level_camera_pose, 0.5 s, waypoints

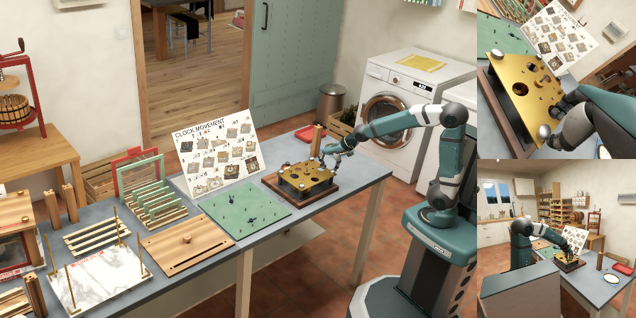R 438 1077 1676, 1 100 0, -83 0 56, 34, tips 4 21 123, 21 70 125, 4 70 125. Base. Camera 1186, 2 53 85, 100 -3 0
R609769669501600500417500556034t500500500i500500500m500500500 B500500500

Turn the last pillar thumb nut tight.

R613769658500600500417500556028t517505500 B500500501
